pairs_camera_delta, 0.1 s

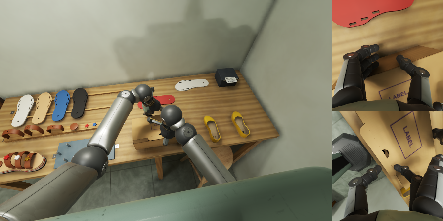R 8 117 757, -5 42 90, 26 -87 42, 28, tips 0 -24 145, 23 99 132, 0 22 146, -23 102 130. L -53 13 891, 20 38 91, 97 4 -23, 40, tips 0 30 145, 23 -28 146, 0 -28 146, -23 -28 146. Base. Head -10 56. Camera 1630, 0 -56 -83

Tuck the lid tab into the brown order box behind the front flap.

R: position x=-1 y=+0 z=+0 rotation rx=-1.7 ry=+0.8 rz=-0.3 grip=-1 thumb thumb_x=+0 thumb_y=+0 thumb_z=+0 index index_x=+0 index_y=+4 index_z=-4 middle middle_x=+0 middle_y=+0 middle_z=+0 ring ring_x=+0 ring_y=+1 ring_z=-1 | L: position x=+0 y=+0 z=+0 rotation rx=+0.0 ry=+0.0 rz=+0.0 grip=+1 thumb thumb_x=+0 thumb_y=+0 thumb_z=+0 index index_x=+0 index_y=+0 index_z=+0 middle middle_x=+0 middle_y=+0 middle_z=+0 ring ring_x=+0 ring_y=+0 ring_z=+0
